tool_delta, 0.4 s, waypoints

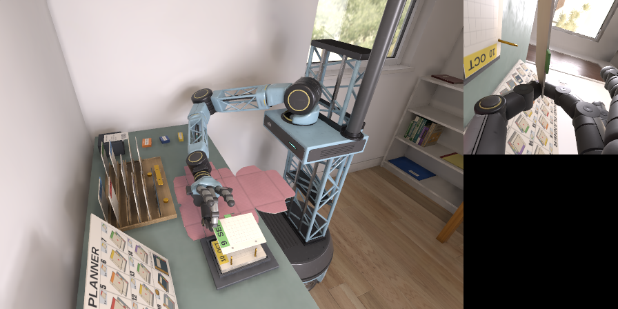R -37 587 517, 25 8 -96, 22 -97 -2, 0, tips 0 -10 175, 30 94 176, 0 9 178, -30 96 176. Base. Camera 717, 2 55 84, 100 -3 0

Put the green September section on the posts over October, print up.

R509474497506491521500t500518491i500500500m500470484r500500500
